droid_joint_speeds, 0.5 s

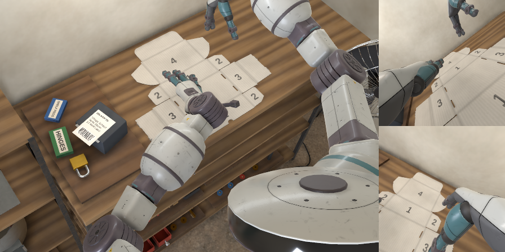R joints 69 52 -36 59 65 -88 5, 755 -595 1013, -41 18 -90, 90 -8 -43, 119, tips 21 -14 152, 30 130 154, 6 130 154. L joints 61 -3 -73 88 2 -81 63, 641 -326 917, 20 -4 -98, -95 25 -20, 35, tips 72 -128 92, 38 -177 119, 6 -190 126. Torso joints 539. Base. Camera 26 310 2158, 37 -40 -84, -68 -74 5

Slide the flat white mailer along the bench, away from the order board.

[0.00, 0.00, 0.00, 0.01, 0.00, 0.00, 0.00, 0.00, 0.000, 0.000, 0.000, 0.000, 0.000, 0.000, 0.000, 0.000, 0.000, 0.17, -0.24, -0.51, -0.26, 0.00, 0.05, 0.52, 0.71, 0.000, 0.000, 0.000, 0.000, 0.000, 0.000, 0.000, 0.000, 0.000, -0.001, 0.000, 0.000, 0.000]
